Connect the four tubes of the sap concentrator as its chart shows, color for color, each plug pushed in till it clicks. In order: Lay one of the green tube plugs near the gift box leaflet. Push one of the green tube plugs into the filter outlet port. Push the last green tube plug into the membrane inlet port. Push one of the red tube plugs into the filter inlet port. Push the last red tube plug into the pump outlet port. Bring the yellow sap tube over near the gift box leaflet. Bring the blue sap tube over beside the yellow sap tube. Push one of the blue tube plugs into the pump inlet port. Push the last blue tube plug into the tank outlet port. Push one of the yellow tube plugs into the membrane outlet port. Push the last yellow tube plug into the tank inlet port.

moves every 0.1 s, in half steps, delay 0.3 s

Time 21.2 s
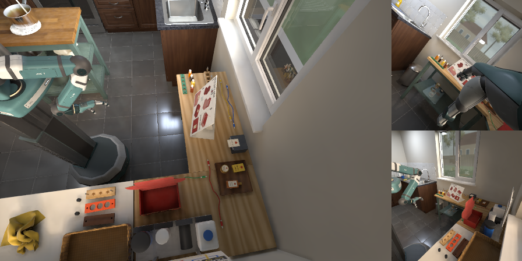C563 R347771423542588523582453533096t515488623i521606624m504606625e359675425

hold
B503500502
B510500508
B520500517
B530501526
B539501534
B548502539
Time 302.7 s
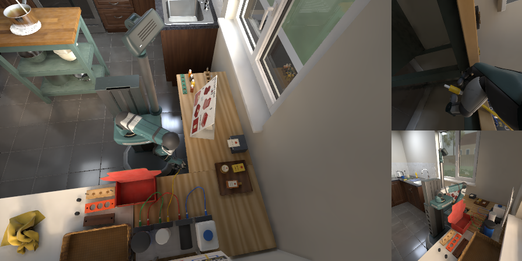C563 R486840334524577441596473505016t517525606i517569608m507544574e477725343

R500500500
hold
hold
hold
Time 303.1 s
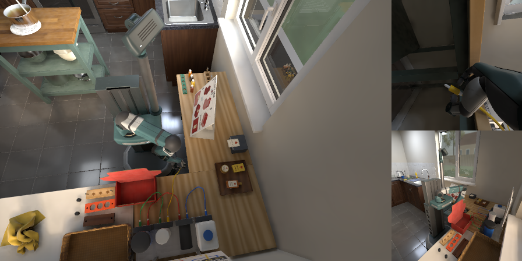C563 R487840334530569435595470511016t517525606i517569608m507544574e477729343

hold
R502506495i500499500
R502510490500502500500t500505500i500495500
hold
R499502498i500495500
Ri501495500
R500500500i501495500
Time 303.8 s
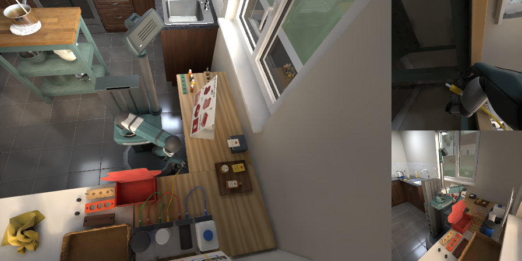C563 R487841332529569434595470510013t517527606i517566608m507544574e477730342

Rt501502500i501495500
Rt500503500i500495500
Rt500504500i500495500
Rt500501500i500499500
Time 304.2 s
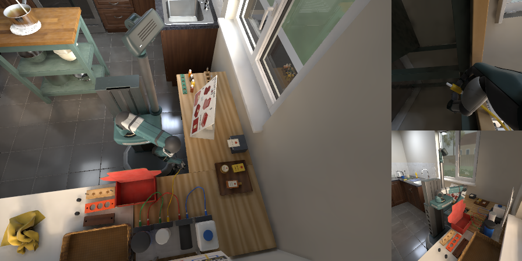C563 R487841332529570434595470510007t517530606i518561608m507544574e477730342

Rt501503498i501496497
Rt501507496i502493495m500500497
Rt501510495i502490494
Rm500500497
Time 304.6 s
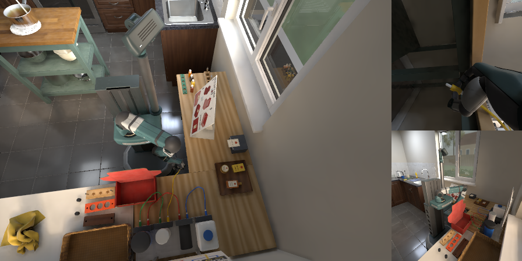C563 R487841332529570434595470510004t517532607i518558609m507544574e477730342

Rt501509496i502490495m500500497
Ri502490495m500500497
Rt501509496m500500497
Rm500500497
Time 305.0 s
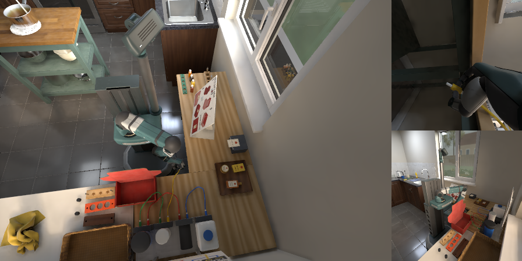C563 R487841332529570434595470510001t518534605i519557607m507544570e477730342

R500496500503500501500
R498480501512504501500t501510495i500489494m500500497
R498478501512504501500
hold
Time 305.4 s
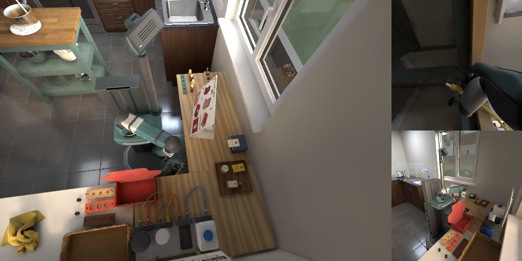C563 R487841332529570434595470510001t518534606i520557608m507544566e477729342

Rm500501498
R500500500
hold
R500498500502502499500
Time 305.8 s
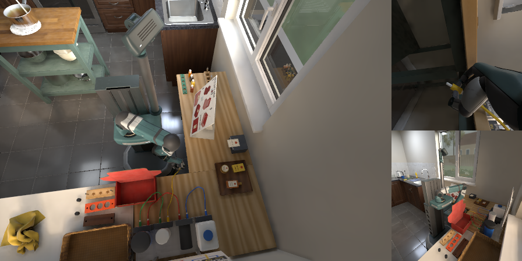C563 R487838333527573438595471507001t518534606i519557607m507544564e476724342

R502492495512506501500
R504482489524512505500
R506472484534518507500
R507464482541524508500
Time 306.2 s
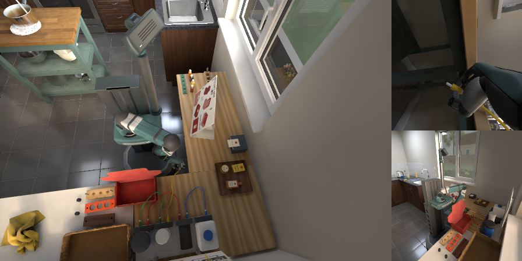C563 R487838332526576440596471504001t518534606i519557607m507545563e476722342

R510450483543528507500
R513436485541528504500
R516428486540530502500
R520430485540532502500
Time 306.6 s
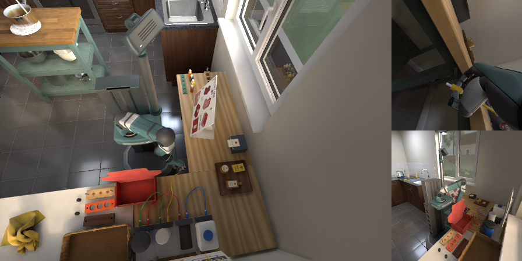C563 R489830330513591460596478481001t518534606i519557607m507545563e467701344

R525446482539534498500
R531466480537536495500
R536486478534538492500
R540500476531538491500
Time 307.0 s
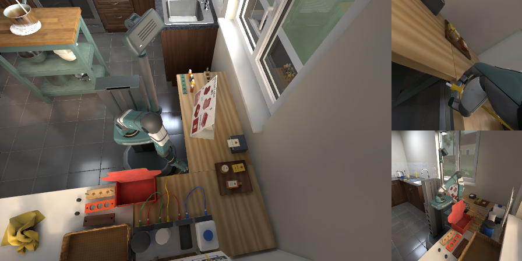C563 R493817327507599486588488453001t518534606i519557607m507545563e453680351

R537508479526534491500
R533512481522530490500
R528518483516522491500
R520522487510516493500
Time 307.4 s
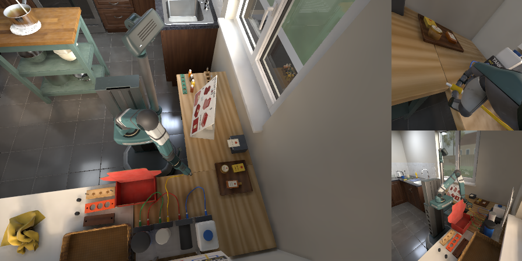C563 R501816324512599508571497429001t518534606i519557607m507545563e453680350

R517522488506512493500
R515522489504508494500
R508514494503504497500
hold
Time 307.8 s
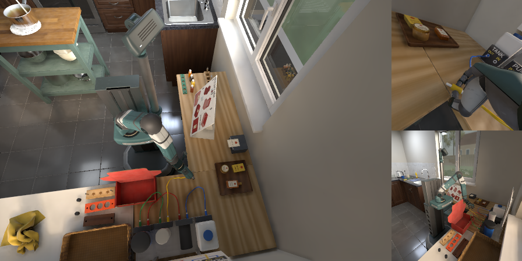C563 R506820321519597515560500420001t518534606i519557607m507545563e456685347

hold
hold
hold
R504500498505510491500t501508496i502491495
R507500495510522483500t500506497i501492496
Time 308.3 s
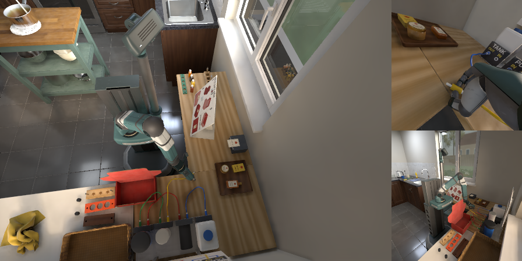C563 R507822320521597515559500419001t518534606i519557607m507545563e458687346

R508502494513526479500t500505498i501493497
R508500494514528477500i501494497
R508500494512528473500t500504498
R507502495511526471500i501494497
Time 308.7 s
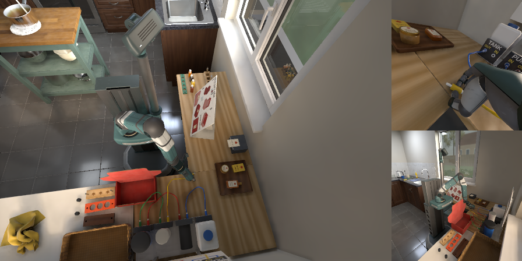C563 R509822319533593518548500412002t518534606i518557608m507545563e459688345

R508502494510524469500
R508502494510522467500t500503498i501495497
R508502494507520466500
R507502495507518466500
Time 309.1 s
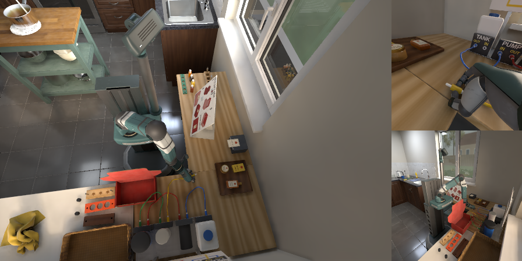C563 R512821318555582517530500404002t518534606i518557608m507545563e461693343

R507500495507514471500t500504498i501494498
R505500498504510479500t500502499i501496499m500500501
R504502498501506487500m500500502
Rm500500503
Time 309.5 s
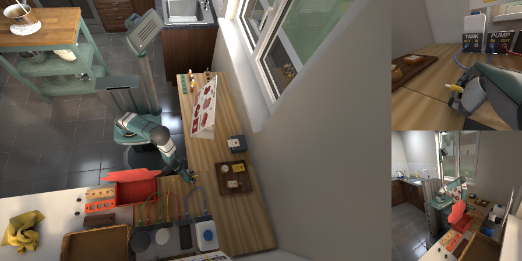C563 R514821317574566513516500401002t518534606i519557608m507545562e465701341

R500500500t500503499
R500500500500500500500t500504498i500495497
hold
Rt501503498i501495498
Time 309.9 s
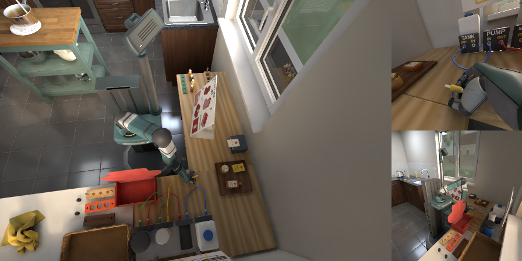C563 R515821316578561511514500401002t518534607i519557608m507544564e466703340

hold
hold
R501500502t500505498i501494497
R501498502503500501500t501510495i502490494
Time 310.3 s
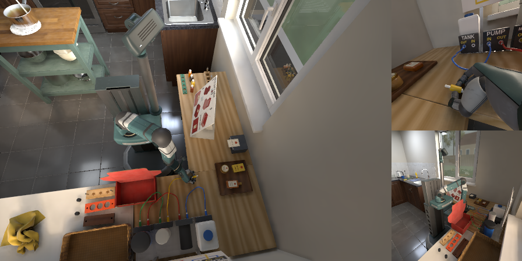C563 R515821316578561511514500401002t518534607i519557609m507544564e466703340

R503490501513504505500t502515492i503485491
R504482498524508509500t502512494i502488493m499500500
R505474496534514513500m500500499
R506468493541518519500
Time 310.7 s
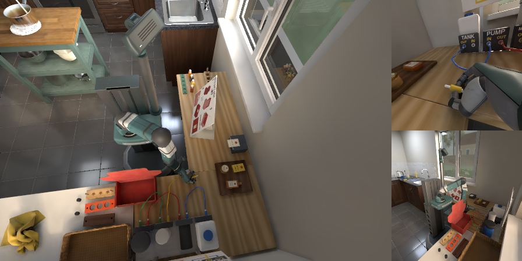C563 R515820316577562513513504401001t518534606i519555608m507545564e465701341

R505464487543524518500t501513494i502488493
R506464480544530516500t502514492i503487492
R506468469540536511500t502516492i503485491
R507468462536540506500
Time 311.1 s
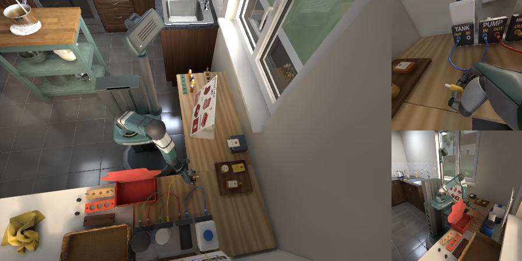C563 R516814315572566521497533406001t518534606i519555608m507545563e457687346

R509470455534542503500
R510472452531544502500t502516491
R508476448529546501500
R506480445527548497500
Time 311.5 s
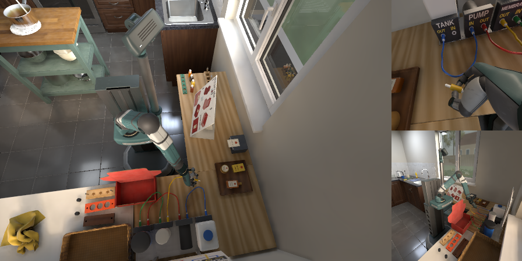C563 R518807307575564518470557423000t518534606i519555608m507545563e452681347

R504488444524550496500
R502496440522550495500
R500506435518550492500
R499512433516550491500
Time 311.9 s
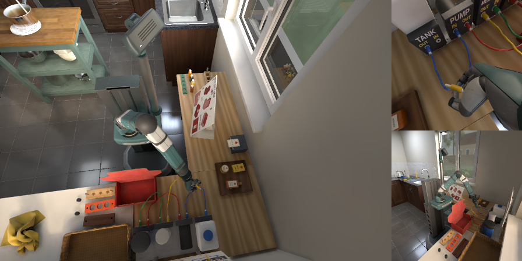C563 R520802295580560503448571452000t518535606i519554608m507545563e451682345

R497518434513550490500
R496520436511546491500
R497520444509536492500
R500518450506528493500
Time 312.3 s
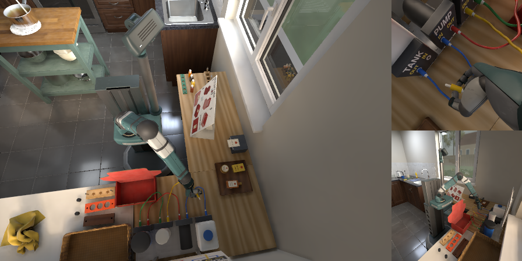C563 R520804280580556480441579483000t518535606i519555608m507545563e452687339

R500518456501520493500t502514493i503487492
R502518460499516494500t501511494i502490494m500501500
R501518462500514496500
R502516469500512496500
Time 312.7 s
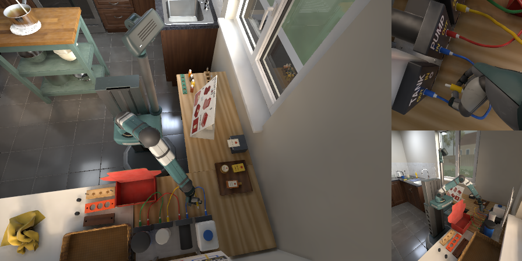C563 R520809269577553465443582500000t518534606i519555608m507545563e454694334

R501510482501508497500
hold
hold
hold
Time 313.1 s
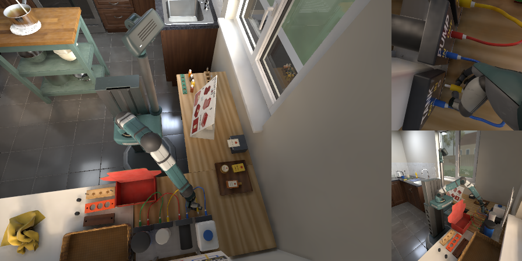C563 R521812263576551459446584505001t517534606i521554608m507546563e455699331

R499500498
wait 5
R502498495
R505500491
R504500489
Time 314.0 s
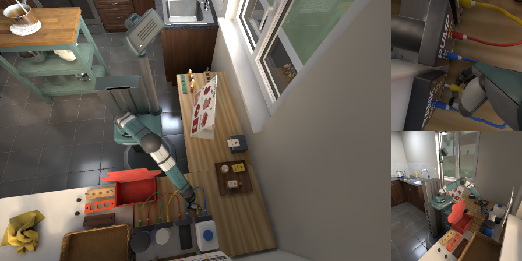C563 R521812262576551459446584505001t517534606i521554608m507546563e455699331

R502500490t502510495i500490495
R500500491
R499502494
R499502494m500499500
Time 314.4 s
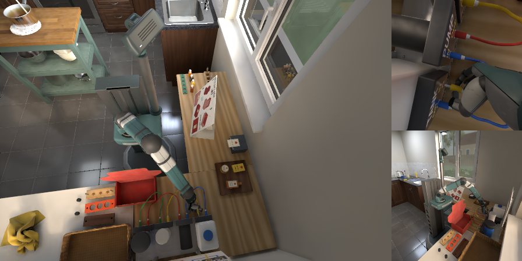C563 R522812260576551459446584505001t517534606i521554608m507546563e455700330

R501500493
Rt502512495i499490494
Rt502513494i499489493
Rt503514493i501487492
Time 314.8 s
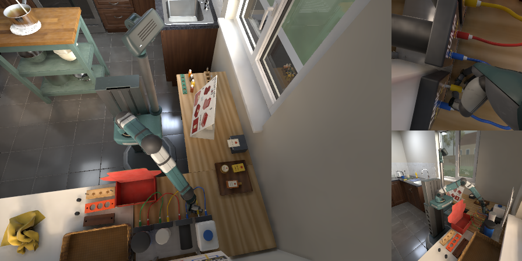C563 R522812259575551459446584505000t517534606i522554608m507545563e455701329

hold
Rt502509496i502492496
Rt501507497i501494497
Rt501508497i501493497
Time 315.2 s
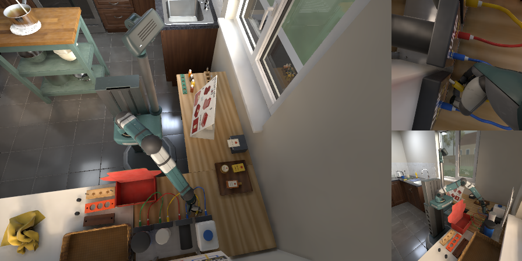C563 R522812259575551459446584505000t517539605i520550606m507545562e455701329

Rt501509496i501493496
hold
R500496504500498500500
R498484521499492503500i500494496
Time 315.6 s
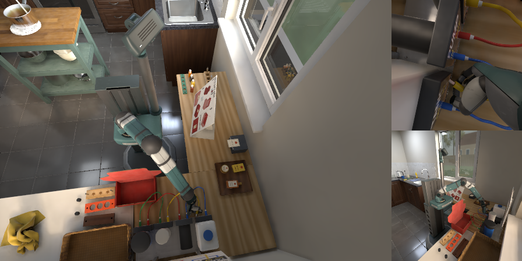C563 R522812259575551459446584505000t517540606i521549607m507545562e455701329

R500472535498484505500t502508496
R507470545495472509500
R516474546492460512500t502508496
R523480542491456515500t502509495i500492495
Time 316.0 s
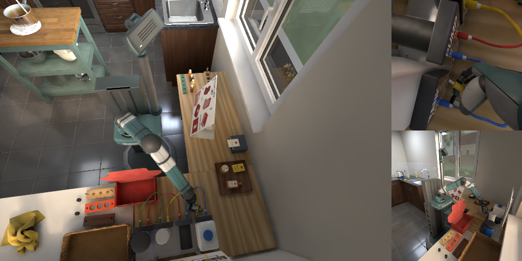C563 R522809263577552463444583501000t517540606i521549607m507545562e455697331

R525482537491454515500
R527484536491454515500
R528484538492454512500t502508496i501493495
R526486539490456511500t502507497i501494496
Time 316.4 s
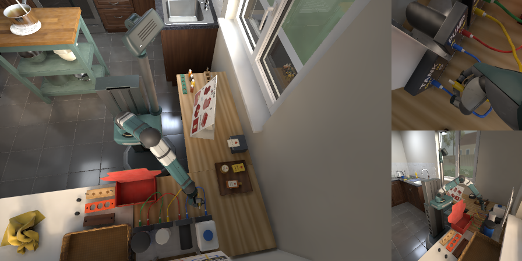C563 R526804273580559485439576477000t517540606i520549607m507545562e455693336

R522488541489454509500
R519494544489454509500
R517498545488454507500t501504498i499496498
R515502548485456505500
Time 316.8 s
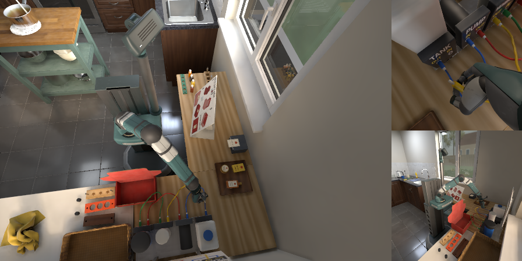C563 R531802282576565507445568452000t517540606i521549607m507545562e456691339

R511506550484456503500i500496497
R508510553484456503500
R506512554481456502500m500500501
R504514553478458499500
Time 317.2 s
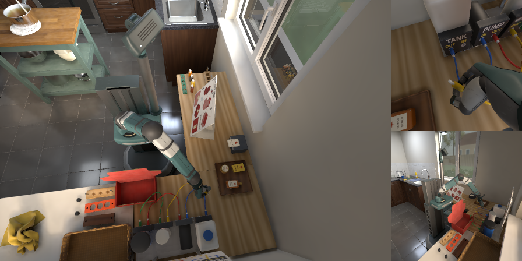C563 R534802292567570523463559429000t517539607i519549608m507545563e457689343

R502516554477460497500
R498520549473462494500t501506497i500495497
R494522546472464491500i501494496
R491526543468466488500t501507496
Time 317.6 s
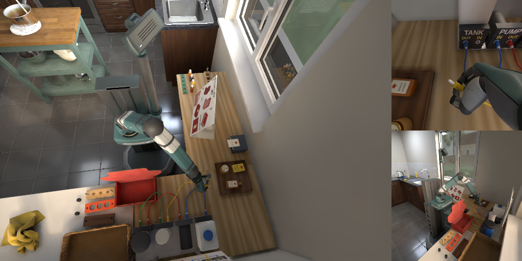C563 R534806304558575532488546412000t517539607i520549608m507545563e458687346

R489528540467470484500t502508496i502493495
R487528536466474482500t502509495
R487528534469476483500i502491494
R489530529474482485500m500500499
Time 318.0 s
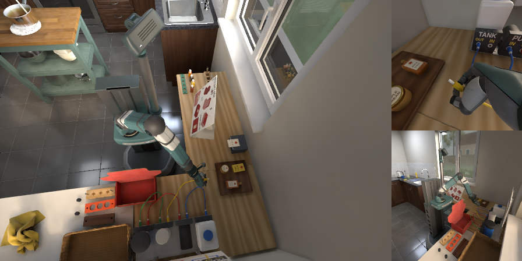C563 R532811313557577528515524404000t517540607i519550608m507545563e460688348

R493530523481488487500
R494532516491496489500
R495528509497500493500i502492494m500500501
R498516505t501504497i500499497m500499503
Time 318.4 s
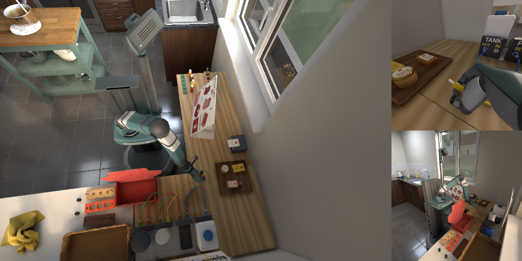C563 R530817319562576521530502405000t517540607i519549608m507545562e465695347

R499506503t501494500i499510499m499499507
Rt501488500i498516500m499499512
Rt500487500i498516500
Rt500490500i499511499m500500508
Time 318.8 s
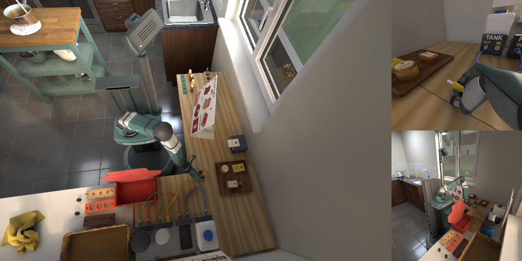C563 R529821320564574520530499405000t517539606i519552607m507544563e467699346

Rt500496500m500501505
Rt500501500i500500501m500501505
Rt500502500i500497501
hold
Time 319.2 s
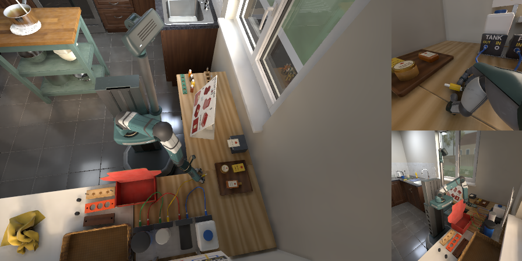C563 R529821320564574520530499405016t517525606i517569607m506543573e467699346

hold
hold
Ri500498499m500501502
hold
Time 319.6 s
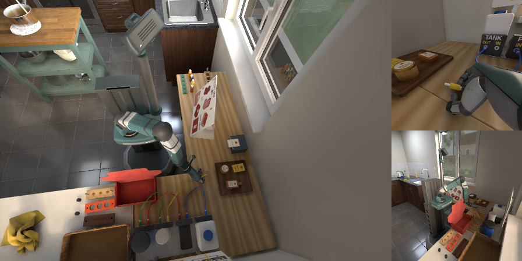C563 R529821320564574520530499405013t517527606i517568608m506543575e467699346

hold
Ri500498499m500501501
R504498500i500497499
R505496498
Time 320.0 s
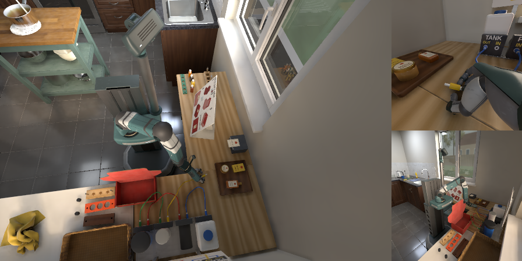C563 R529821320564574520530499405013t517528606i517568608m506543575e467699346

R506496493501500502500
R507498490i500500501
R506502493i500501500
R501504497t500505500i500495500m500500499
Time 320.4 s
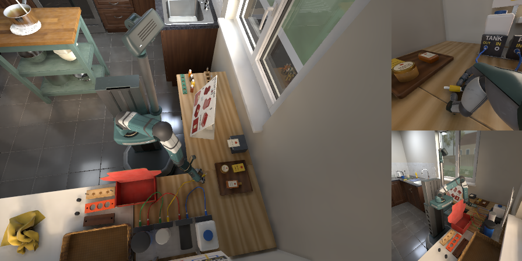C563 R529820319564575520530500405012t517528606i517565607m506544575e467698346

R500504500
Ri500501500
R501504502t500502500
Rt500502500i500502500
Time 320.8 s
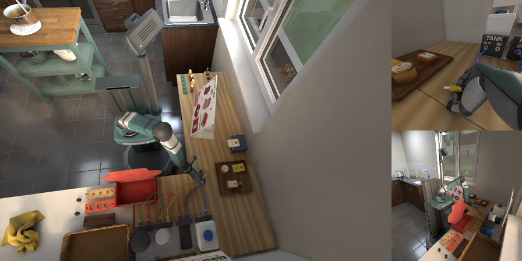C563 R530821318563575520530500405007t517531607i518563608m506544574e467698346

Rt500502500
Rt500503500
hold
hold
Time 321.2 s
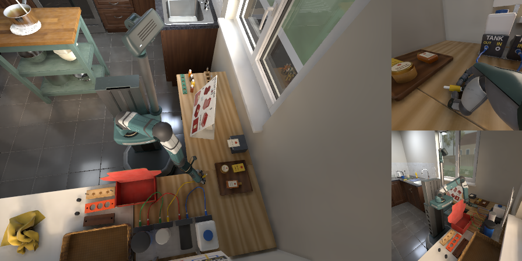C563 R530821318563575520530500405006t517534607i518565608m506544574e467699346

R500502500500500500500
hold
Rt500501500
Rt500498499i500498499
Rt501502497i501494497m500500498
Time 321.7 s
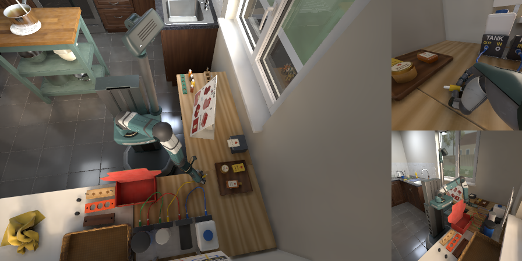C563 R530821318563575520530500405003t517536607i518565608m506544574e467699346

Rt501507495i501490496m500500497
Rm500500497
Rt501508496i501492497m500500497
Rm500500497
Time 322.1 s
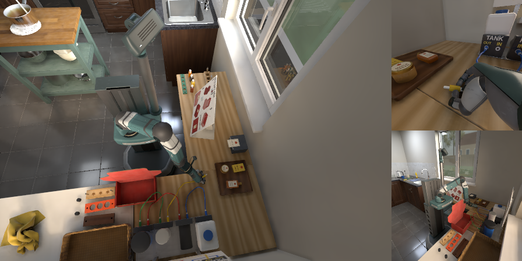C563 R530821318563575520530500405001t518536605i518562606m506544571e467699346

Rm500500497
Rt501508496i502492497m500500497
Rm500500497
Rm500500497
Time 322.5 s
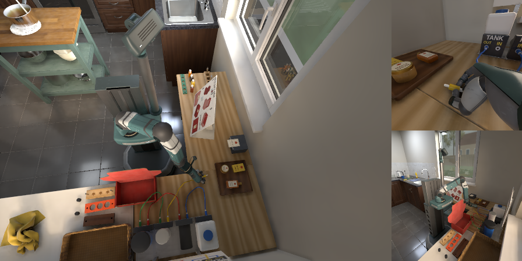C563 R530821318563575520530500405000t518537605i518561606m507544567e467699346

R500498500
R500494500
R500492500i501491496m500501499
hold
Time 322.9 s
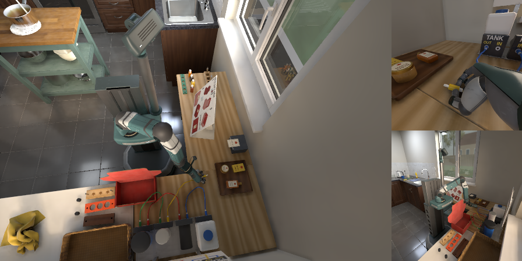C563 R530821318563575520530500405000t518537605i519561607m507544564e467699346

hold
hold
hold
hold
hold
